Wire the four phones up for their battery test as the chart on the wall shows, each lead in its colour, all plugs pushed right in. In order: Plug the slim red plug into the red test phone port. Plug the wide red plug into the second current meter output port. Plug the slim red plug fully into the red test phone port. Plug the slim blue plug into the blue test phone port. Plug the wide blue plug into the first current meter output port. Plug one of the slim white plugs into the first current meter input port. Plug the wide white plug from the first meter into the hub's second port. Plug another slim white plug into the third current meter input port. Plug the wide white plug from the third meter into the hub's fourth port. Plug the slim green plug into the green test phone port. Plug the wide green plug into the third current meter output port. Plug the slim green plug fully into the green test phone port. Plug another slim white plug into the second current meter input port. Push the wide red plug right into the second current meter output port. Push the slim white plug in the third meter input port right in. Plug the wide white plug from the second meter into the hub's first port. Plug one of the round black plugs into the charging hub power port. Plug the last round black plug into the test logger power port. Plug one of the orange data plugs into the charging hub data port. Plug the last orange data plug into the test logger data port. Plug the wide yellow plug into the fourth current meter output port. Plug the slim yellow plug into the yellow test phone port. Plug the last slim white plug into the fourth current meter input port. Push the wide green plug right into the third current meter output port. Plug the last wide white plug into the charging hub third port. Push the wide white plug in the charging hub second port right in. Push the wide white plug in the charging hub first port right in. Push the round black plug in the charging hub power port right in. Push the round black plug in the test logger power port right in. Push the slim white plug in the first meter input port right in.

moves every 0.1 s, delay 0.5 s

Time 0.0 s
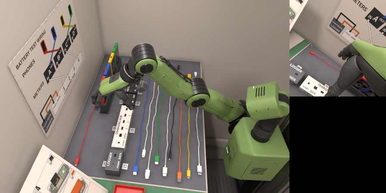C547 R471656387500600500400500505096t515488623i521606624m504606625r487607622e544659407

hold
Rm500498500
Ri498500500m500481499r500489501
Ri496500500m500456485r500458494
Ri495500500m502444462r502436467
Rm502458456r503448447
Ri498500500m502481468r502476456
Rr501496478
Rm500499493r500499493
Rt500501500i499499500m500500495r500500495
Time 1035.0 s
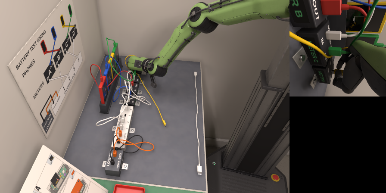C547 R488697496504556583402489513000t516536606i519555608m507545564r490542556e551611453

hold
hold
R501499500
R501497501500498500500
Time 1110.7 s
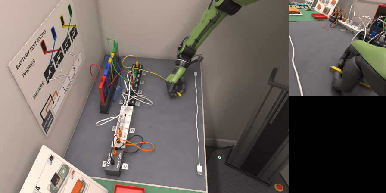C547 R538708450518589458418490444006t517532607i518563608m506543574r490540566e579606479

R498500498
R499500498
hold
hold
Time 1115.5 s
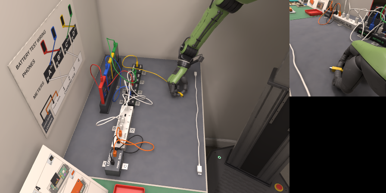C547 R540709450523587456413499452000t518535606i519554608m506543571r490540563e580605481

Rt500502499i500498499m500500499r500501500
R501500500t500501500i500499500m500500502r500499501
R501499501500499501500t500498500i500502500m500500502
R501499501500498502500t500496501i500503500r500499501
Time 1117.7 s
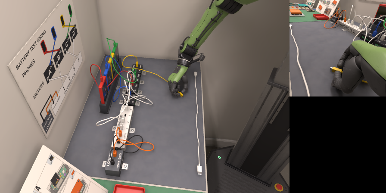C547 R541708450520588457418491443003t517533606i518560608m506543574r490540566e580605480

R503500502
R503500502
R503500501
hold
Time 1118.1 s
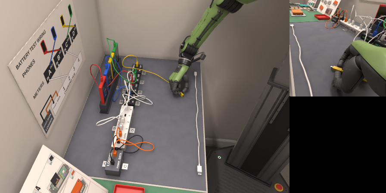C547 R542707451521588457419491442003t517533606i518560608m506543574r490540566e581605481

R501500500
hold
hold
hold
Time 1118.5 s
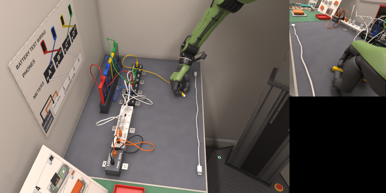C547 R543707452521588457419491442003t517533606i518560608m506543574r490540566e581605481

R500500500502502497500
R500501500504505494500
R500501499505506493500
R500501499505507493500i500501500
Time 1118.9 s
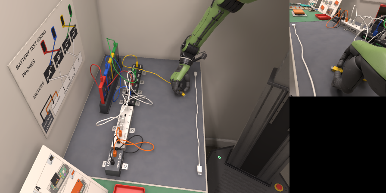C547 R544707452521588457419491442003t517533606i518560608m506543574r490540566e582604481

R501501500504507493500
R501500500504507494500
R501500500502504496500
Ri499502502
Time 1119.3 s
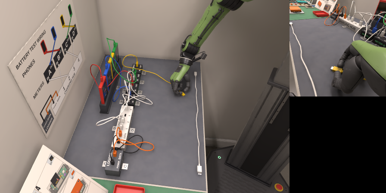C547 R544708452524588459416497445003t517533606i518560607m506543574r490540566e581603482

hold
Ri499502502
Rt500503500i500498502
R499501500t500502499i500500501
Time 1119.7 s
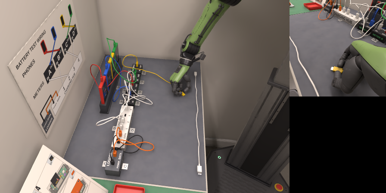C547 R544708452529588462412508453003t517533606i519560606m506543574r490540566e580599484

R498501499500501500500t501505498i501497499m500500498r500500498
Rt501507496i501494497m500500497r500500497
R499500499t501507497m500500497
Rm500500497r500500497
Rt500505499i500498500m500500497r500500497
R500500500t500504499m500500497
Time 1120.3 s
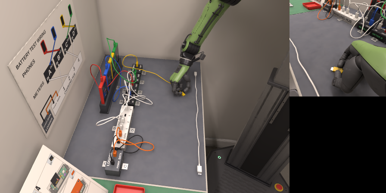C547 R544708452529588462412509454001t517535606i519558607m506543574r490540566e580599484

Rt500503499i500499501m500500497r500501497
Rt500501500i500500502m500500497
R499499499i500501502m500500497r500501498
Rt499500500i499502502m500501499r500501499
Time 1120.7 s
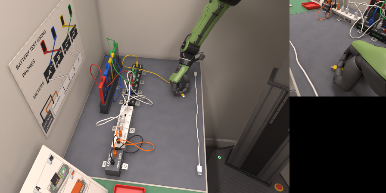C547 R543708452528588461411509455000t518540604i519553604m507543571r490540563e580599484

Rt499500501i499502502m500501501r500500501
Rm500500503r500500502
Ri500502502m500500504r500499503
Rr500499503
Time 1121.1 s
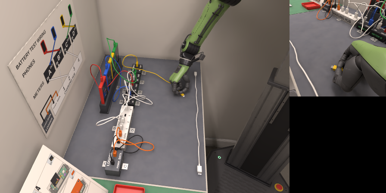C547 R543708452528588461411509455000t518540605i520553605m507543567r490541559e580599484

Rm500500503r500499503
hold
R501499500500499500500m500500502r500500502
R501497500499496502500t500499500i499502501m500500502
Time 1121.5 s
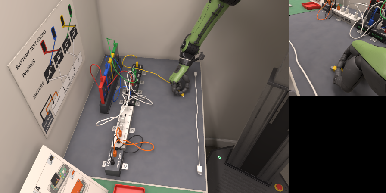C547 R543707452528588461411509454000t517539606i519554606m507544567r490541559e580599484

R500496500497492505500t500497500i499504501m499500503r500500502
R500495500497490507500t500496500i499504500r500500502
R500495500497489508500t500496500r500500502
R500496501497490508500t500498500m500500501
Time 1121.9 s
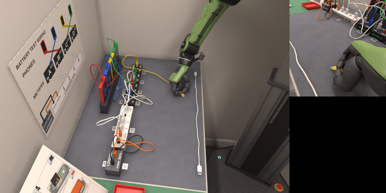C547 R543707452528588461411509454000t517539606i519554606m507544570r490540563e579599484

R499497500497493507500
R499499499498496504500
hold
hold
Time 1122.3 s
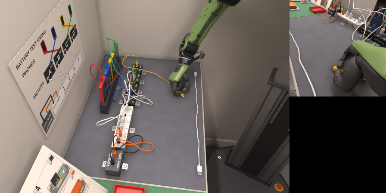C547 R543706452527588462416502446000t517537606i519558608m506544573r490540565e579599484

hold
hold
R498498499
R496497497t500503499i500498499m500500499r500500499
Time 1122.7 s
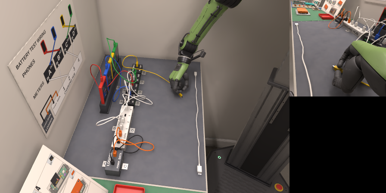C547 R542705452522589461423492437001t517535606i518559607m506544574r490540566e579601483

R497500497501500500500t500502500i500498500m501500500r500499500
R499503499501501500500t500503499i500498499m500500499r500500499
Rt501505498i501496498m500500497r500500497
Rt501507496i501494496
Rt501506497i501495497m500500497r500500497
Rt499496503i499503503m500500502r500500503
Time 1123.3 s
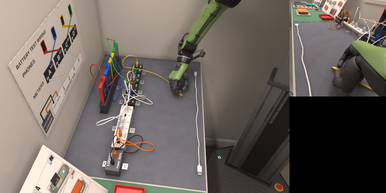C547 R542704451522589461423492437001t517535606i518559607m506544574r490540566e578600483

hold
R501502500500501500500
R500504500t500498501m500500502
R499503499500501500500
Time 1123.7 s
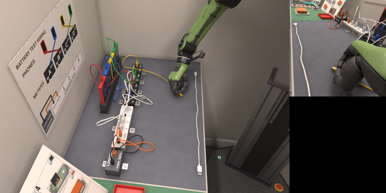C547 R541705451522590461422492437000t518541604i519555605m506543571r490540563e579601483

R498502498500501500500
R497501498500501500500
R496501498
R496500498
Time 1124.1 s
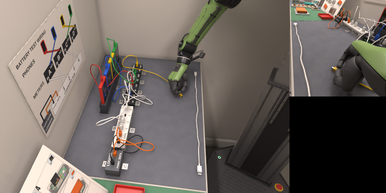C547 R541705451522590461422492438000t517538606i518557608m506543573r490540566e579601483

R496500498
R497501498500501500500
R497501498
R498501499
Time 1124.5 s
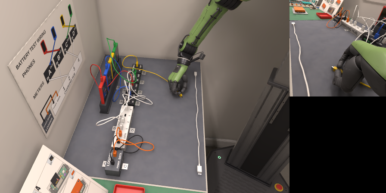C547 R541706450521590461421492439000t517537607i518557608m507543574r490540566e579602482

R497500499500501500500
R497501498
R497501498
R498502499500501500500
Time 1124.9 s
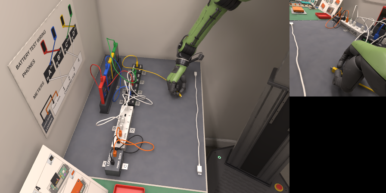C547 R539707450520590461420492440000t517537607i518558608m507543574r490540566e578603481

R498502499i500499499
hold
Rt499501500
Rt499500500
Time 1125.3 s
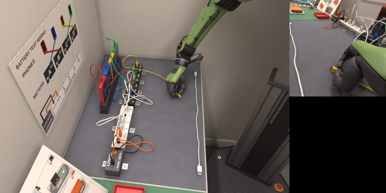C547 R538707449520590461420492441000t518536607i518558608m507543574r490540566e578603481

Rt500502499i501496498m500500499r500500499
Rt500503499m500500497r500500497
Ri501496498
Rt499502499m500500497r500500497
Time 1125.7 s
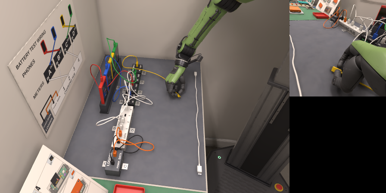C547 R537707449519590460419492442000t518536606i518558608m507543574r490540566e578604480

R500501499m500500497r500500497
R499501499500501500500m500500497
Rm500500497r500501498
R500501500t500501501i501497499m500500497r500501498
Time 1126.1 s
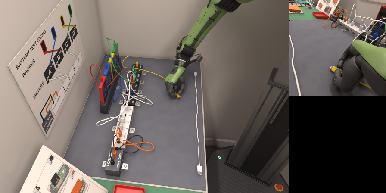C547 R537707449519590460419492442000t519537605i519558608m507543573r490540565e578604480

Ri500497499r500501498
Rm500501498r500501498
R502500501t499499501i500498499
Rt499498501m500500501r500500501
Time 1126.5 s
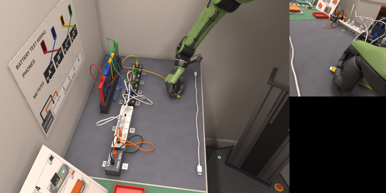C547 R536708448519590460419492442000t518539604i519556607m507543569r490540561e578604480

Ri500499500
R502500501t499497502m500499503r500499503
Rm500500503
Ri500499500m500500503r500499503
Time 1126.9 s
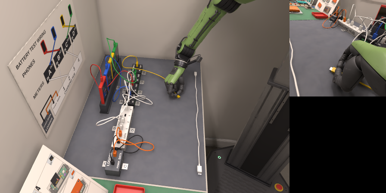C547 R536708448519590460419492443000t519540604i519556607m507544566r490542559e578604480

Ri500499500m500500503
R500501500r500500502
R499501499m500500502
R498501499499499502500r500500501
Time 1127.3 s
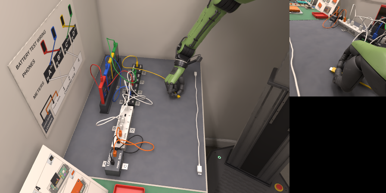C547 R537708448519590460419492442000t518540604i519556608m507543568r490541561e578604480

R497501498498498503500
Ri500500499r500500501
R499501499t498498502i500501500m499500502r500500502
R501501500
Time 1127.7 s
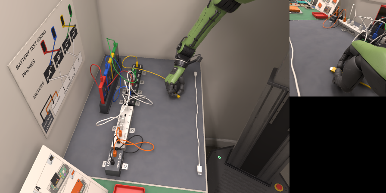C547 R536708448519590460419492443000t518539605i518557608m507543571r490541563e578604480

Ri500501500
R501501500t497497503
hold
R500500500t497496503
Rt497495503
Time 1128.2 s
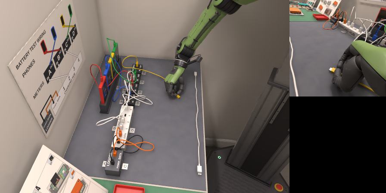C547 R536708448517590459420489442000t519538605i519556608m507543572r490541565e578605479

Rt497495503
Rt496495503
Rt496495504
hold
Rt496495504
hold
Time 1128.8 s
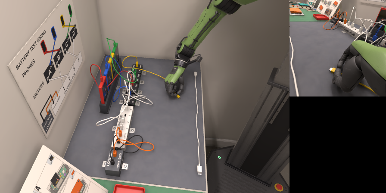C547 R536707448517590459420489441000t519538605i519557608m506543574r490541566e578605479

Rt496495504
R501502501500499502500t496494504
R502502502499498503500
R502502502t495494504
